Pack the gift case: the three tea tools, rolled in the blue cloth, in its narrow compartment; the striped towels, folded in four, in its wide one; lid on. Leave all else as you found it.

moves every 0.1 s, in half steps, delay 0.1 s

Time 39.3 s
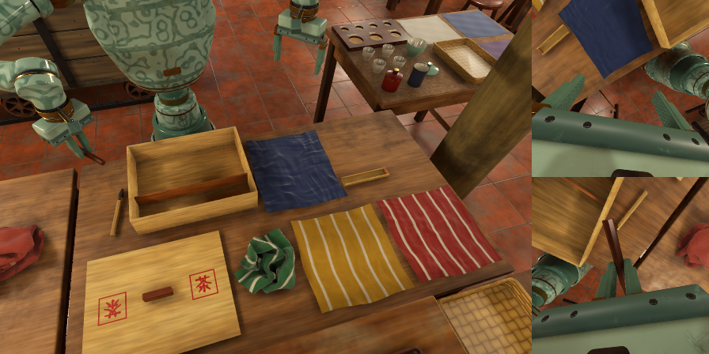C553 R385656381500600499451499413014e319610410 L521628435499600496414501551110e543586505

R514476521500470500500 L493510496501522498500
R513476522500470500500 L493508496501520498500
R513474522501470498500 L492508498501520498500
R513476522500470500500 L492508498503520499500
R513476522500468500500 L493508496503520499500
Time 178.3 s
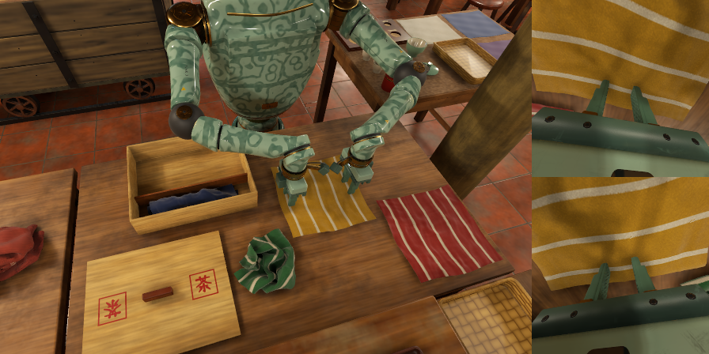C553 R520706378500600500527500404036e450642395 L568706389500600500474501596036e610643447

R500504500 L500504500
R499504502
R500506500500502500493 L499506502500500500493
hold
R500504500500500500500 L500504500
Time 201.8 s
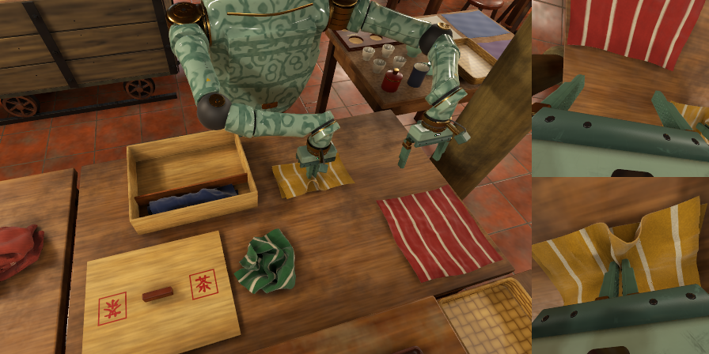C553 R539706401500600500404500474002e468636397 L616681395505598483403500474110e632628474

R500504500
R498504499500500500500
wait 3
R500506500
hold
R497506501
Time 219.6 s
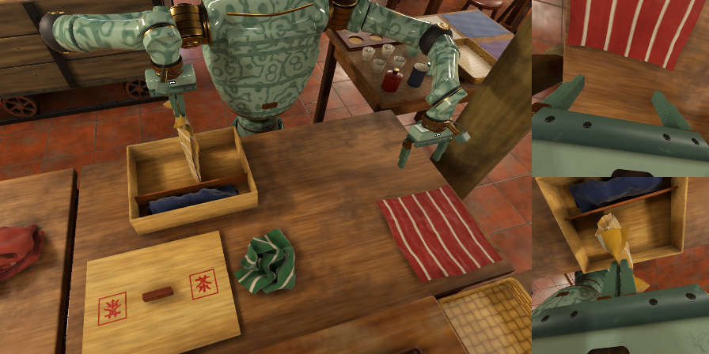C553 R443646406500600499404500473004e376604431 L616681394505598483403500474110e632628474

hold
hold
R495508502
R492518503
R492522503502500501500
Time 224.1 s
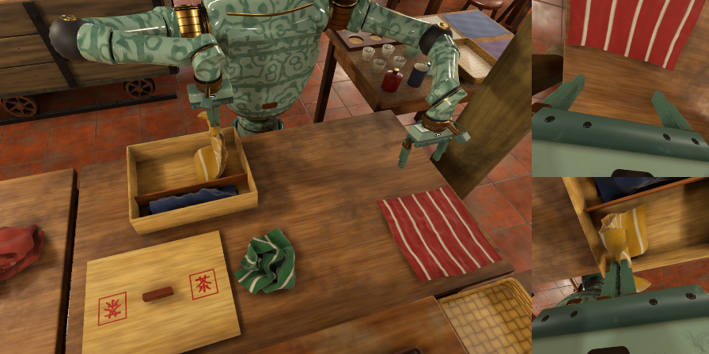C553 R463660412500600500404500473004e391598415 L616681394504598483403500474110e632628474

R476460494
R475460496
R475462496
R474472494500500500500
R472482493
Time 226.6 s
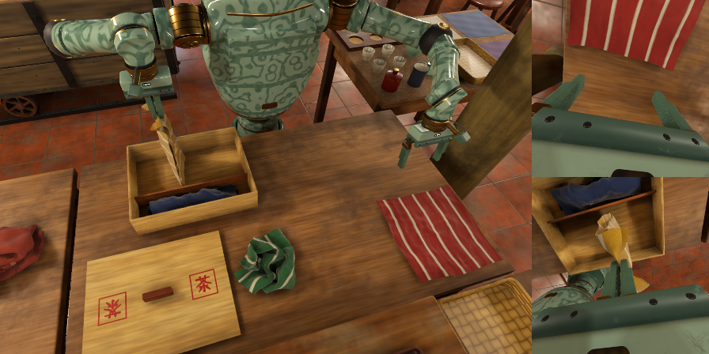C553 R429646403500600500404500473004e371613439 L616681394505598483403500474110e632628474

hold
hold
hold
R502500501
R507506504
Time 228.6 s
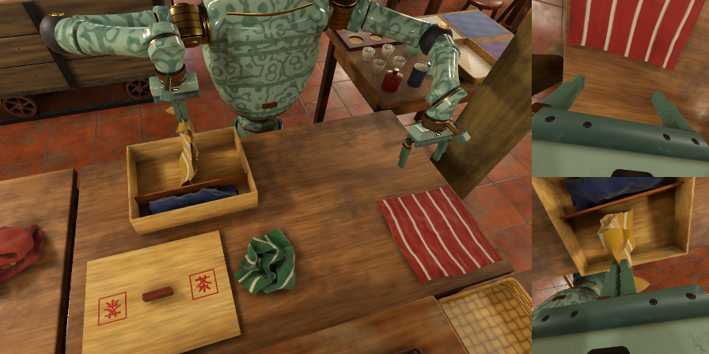C553 R444652407500600500404499473004e376605431 L616681394505598483403500474110e632628474

R515506505
R513508505
R513510505
R513510505
R515510505
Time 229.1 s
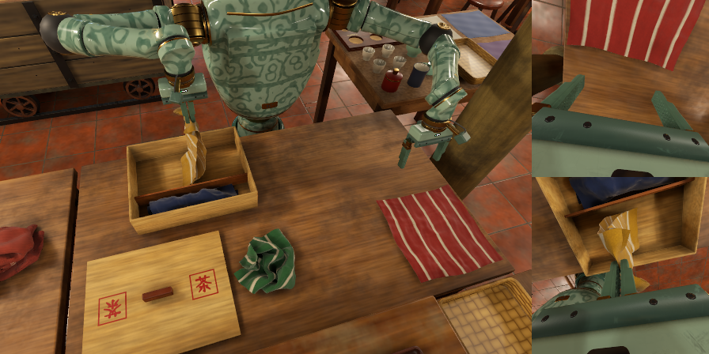C553 R448654408500600500404500473004e379603427 L616681394505598483403500474110e632628474

R513508505
R508504502
hold
hold
hold
R511500505
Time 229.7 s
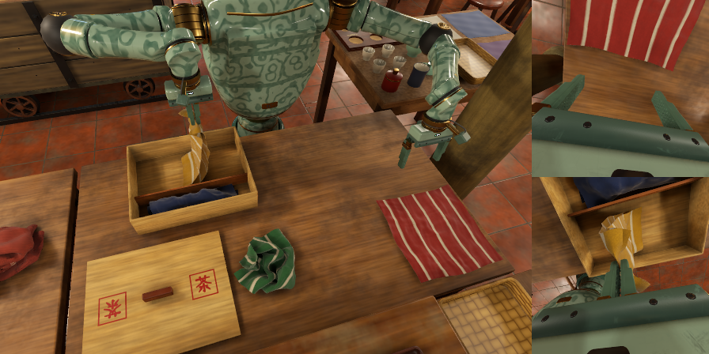C553 R451656409500600500404500473004e381602425 L616681394505598483403500474110e632628474

R521502508
R525502508
R526500506501500498500
R526500506
R525502508
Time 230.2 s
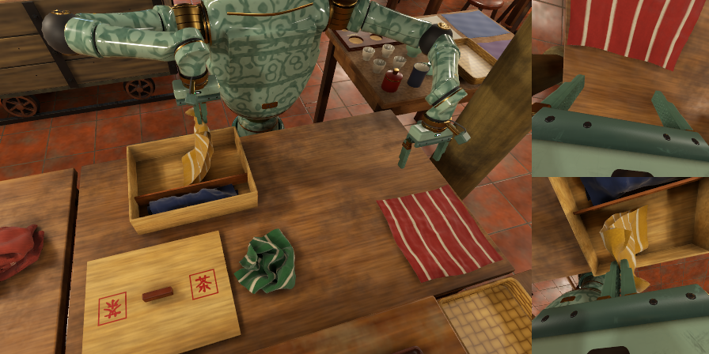C553 R457657410500600500404500473004e385599421 L616681394505598483403500474110e632628474

R523508507
R521516506
R521518506
R521518506
R521518506
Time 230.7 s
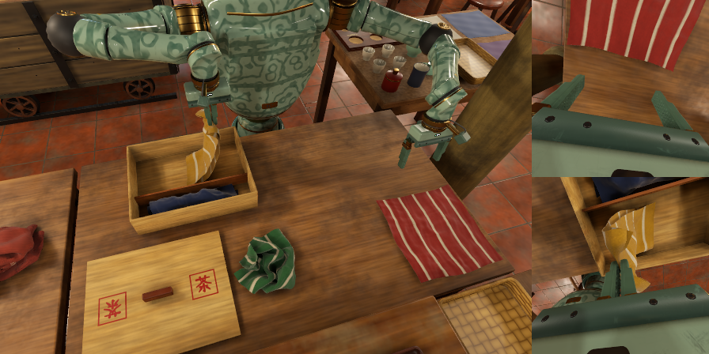C553 R463660412500600500404500473004e391597415 L616681394505598483403500474110e632628474

R521520508
R520518506
R520518506
R521522506
R520526506
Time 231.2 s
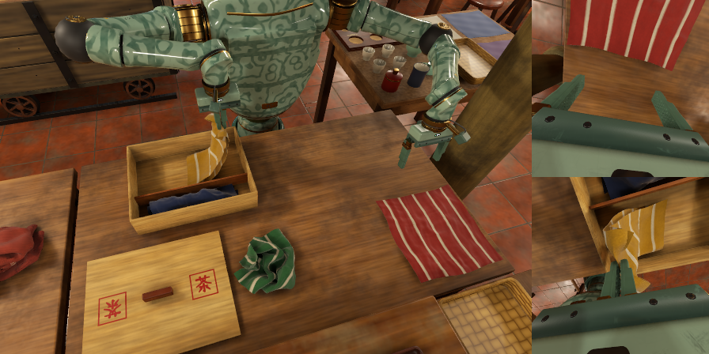C553 R469665414500600500404500473004e398597410 L616681394505598483403500474110e632628474

R520526506
R520526506
R520526506
R517526506
R512528504
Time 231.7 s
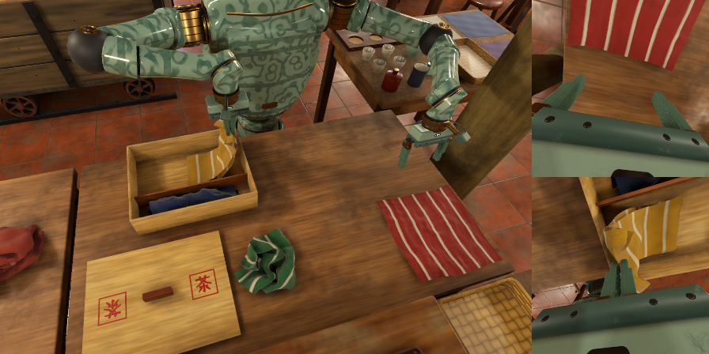C553 R475673415500600501404500473004e405600404 L616681394505598483403500474110e632628474

R505532503
R502534501
R502530501
R501518503
hold
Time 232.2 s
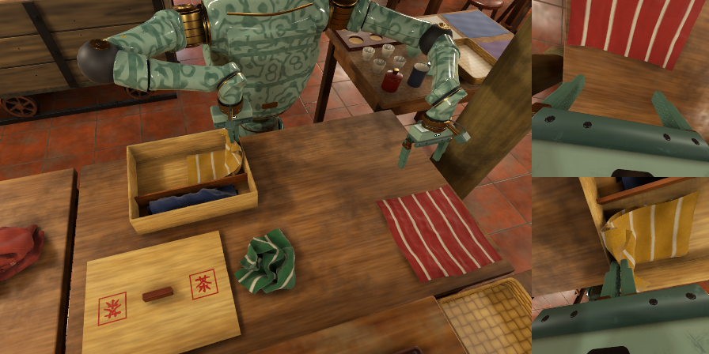C553 R477682416501600501404501473004e409605401 L616681394505598483403500474110e632628474

hold
R500498500
R498498499
R487498495499500502500
R473496491
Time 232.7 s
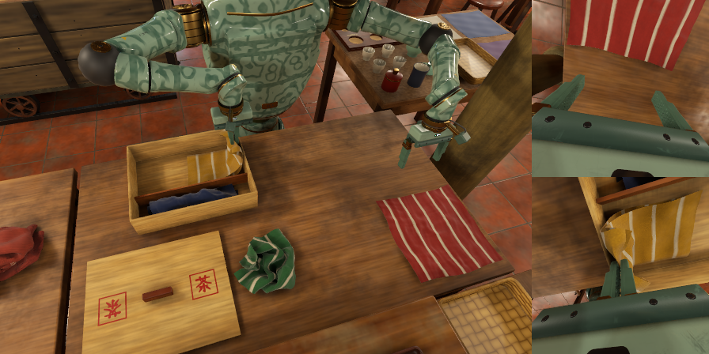C553 R476682416501600500404501473004e409605401 L616681394504598483403500474110e632628474

R467496490
R467498490
R470502489499500502500
R471504490
R471506492
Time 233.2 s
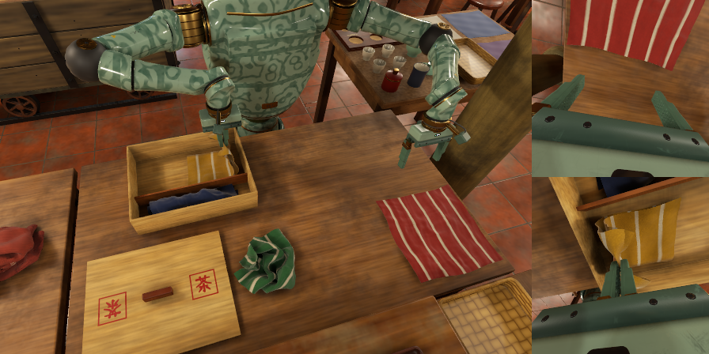C553 R468682413500600500404500473004e399607406 L616681394504598483403500474110e632628474

R471508492
R471508492
R471508490
R473514491
R477518493
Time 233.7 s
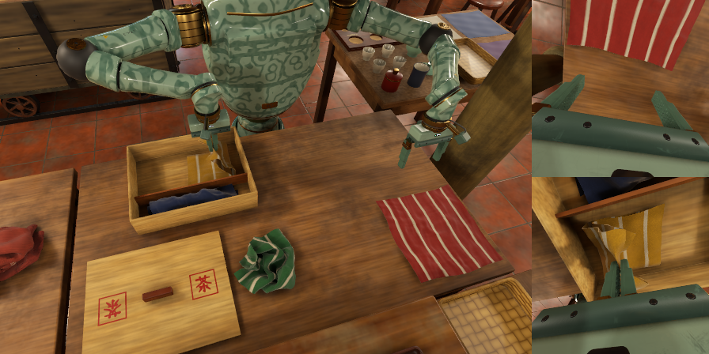C553 R461684410500600500404500473004e391610412 L616681394504598483403500474110e632628474

R476520494
R476520494
R477520493
R477520493
R480520494
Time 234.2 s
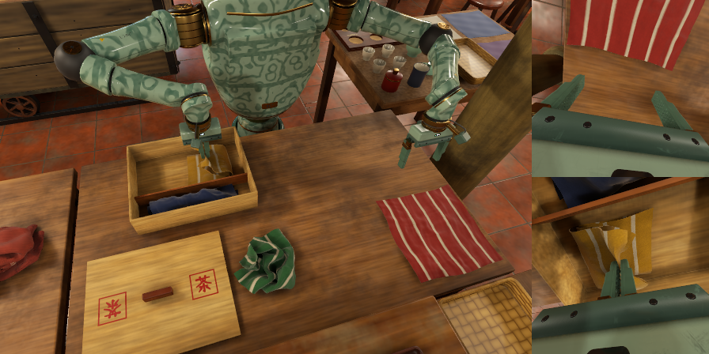C553 R454691408500600500404500473004e385614417 L616681394504598483403500474110e632628474

R486520497
R488520496
R488522496
R487522498
R489520499
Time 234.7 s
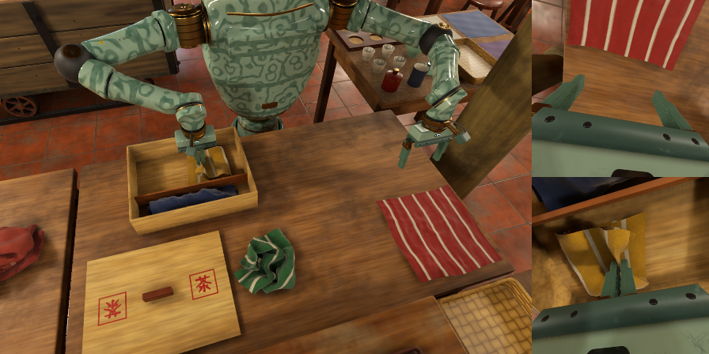C553 R450697406500600500404500473004e383618419 L616681394505598483403500474110e632628474

R494510499
hold
R500500500
hold
R499500502500500500513
R494500499
R488502496500500500527
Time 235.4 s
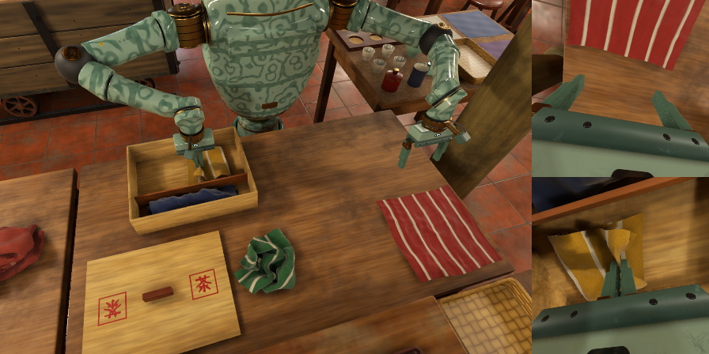C553 R448699406500600500404500473006e382619420 L616681394505598483403500474110e632628474

R486502497
R486502497500500500517
R484502496
R487502495
R492502498
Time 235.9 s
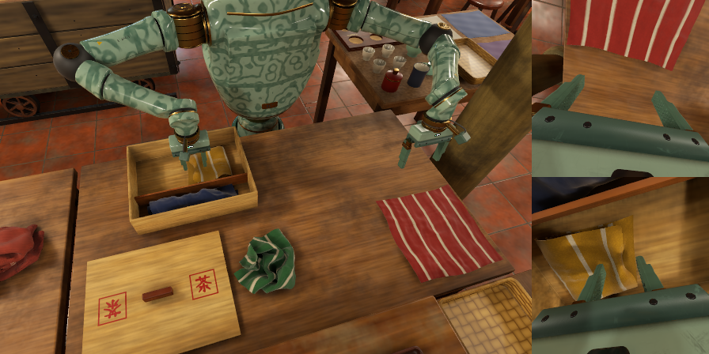C553 R445700405500600500404500473050e379620424 L616681394504598483403500474110e632628474

hold
hold
hold
R500480500
R499464502
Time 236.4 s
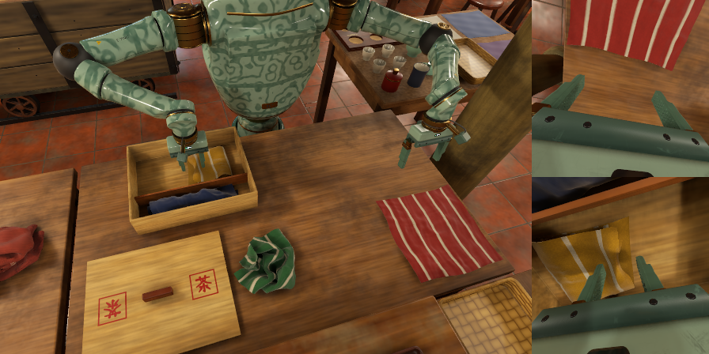C553 R444700405500600500404500473050e379620424 L616681394505598483403500474110e632628474

R499458502
R501458503
R505460503
R509462505
R511462505501500498500
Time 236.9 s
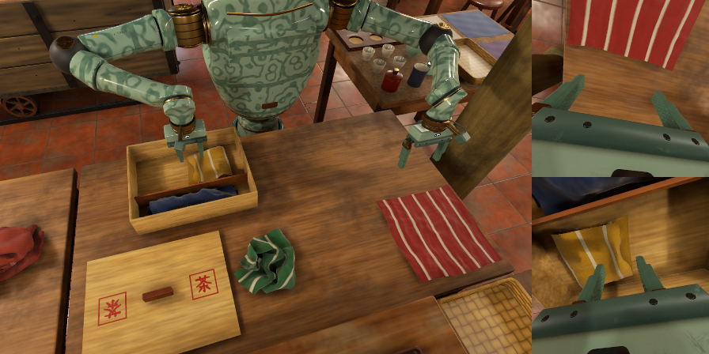C553 R444688405500600500404500474050e377617427 L616681394505598483403500474110e632628474

R509462505
R509464505500500500500
R509466505
R505478503
R501492503
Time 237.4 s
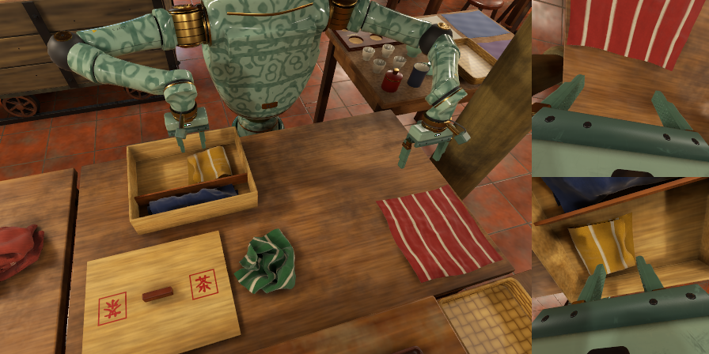C553 R447679406500600500404500473050e378614427 L616681394505598483403500474110e632628474

hold
hold
R514496494500486500497e511486483 L494504490502490501495
R528492485500470500495 L489512478505480503490
R532490481500466500500 L489516472505478503500
R533490483500466500500 L489514474504478502495
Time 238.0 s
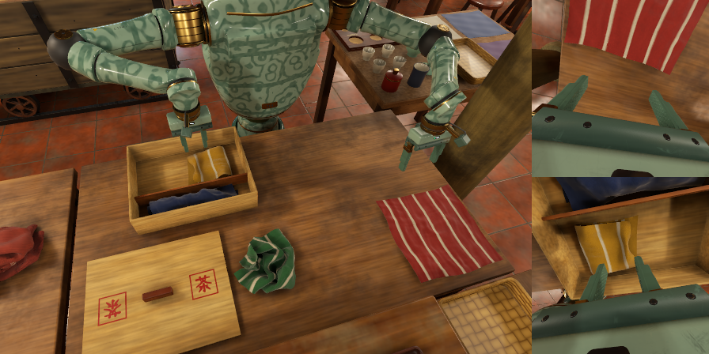C553 R450678405500600500407500463045e380611423 L615682392505599485406500467100e630628470

R531490487500466500500 L488512476504476502500
R531490484500466500495 L486514475505476503495
R531490482500466500500 L486514475505478503500
R532490485500466500500 L486514475504478502495
R532490485498468499500 L486514475504478502500
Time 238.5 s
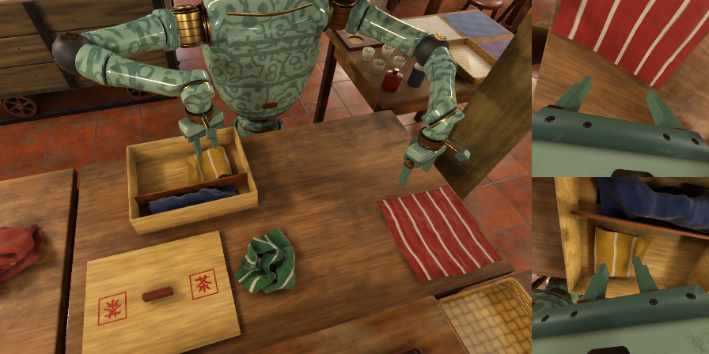C553 R459675400500600501424500435040e389608414 L612687385505599491415500447090e624630460

R531490484498468499496 L486512475503478504495
R531490484500466500500 L486512475503478504500
R531490484500466500500 L488514476505478503500
R530494486500468500500 L490516479504482502500
R528500485500468500500 L490516484502488501500
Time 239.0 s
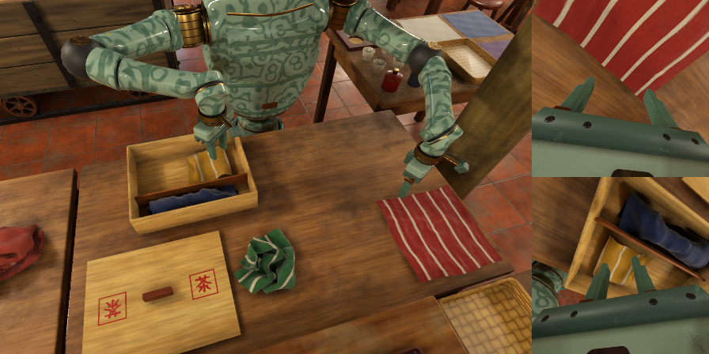C553 R467673396500600500447500415036e397607407 L608690378504600496427500431080e617631450

R528502485498466499500 L492516485499490502500
R526500484498466499500 L492516485499488502500
R525500486500468500500 L491516487502488501500
R527500487500468500500 L491518487502490501500
R528502485500466500500 L492518485501490503500
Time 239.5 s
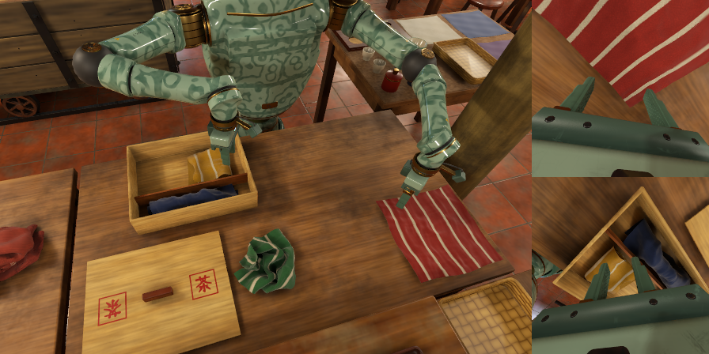C553 R475673391500600500479500402036e404608402 L606696373502600498438500422080e611633445

R526502484498466499500 L492516485501488503500
R526500484498466499500 L492516485500488500500
R527500487500466500500 L492516485500490500500
R527500487500468500500 L492516485501490503500
R525500486500470500500 L491516487501490503500
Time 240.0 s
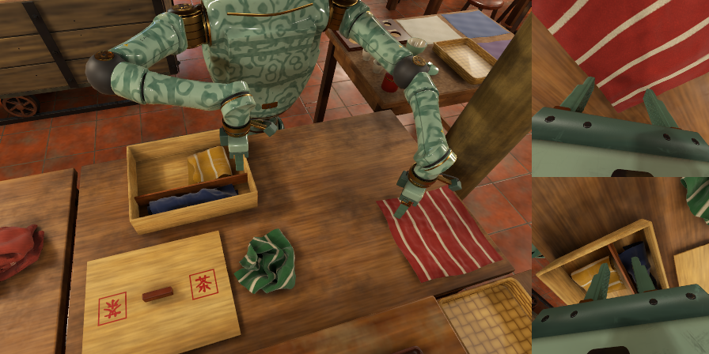C553 R482673387500600500509500400036e412610398 L604700369501600500446500416080e604635440

R515500492498482499500 L493508492500494500500
R505500498498494499500
hold
R499498502
hold
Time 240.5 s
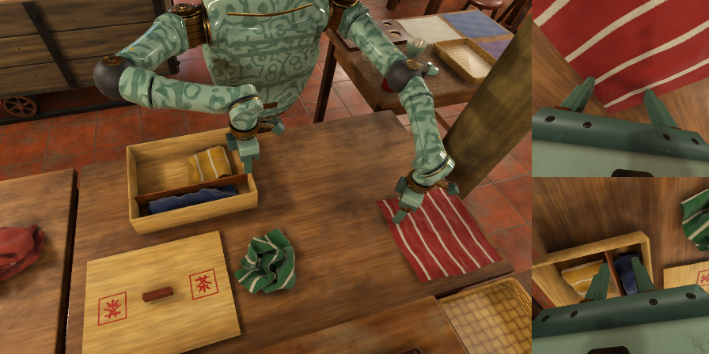C553 R487674385500600500527500404036e415611397 L603703366500600500451500413080e600636437

hold
L500508500
L501516498
L501512498
hold
hold
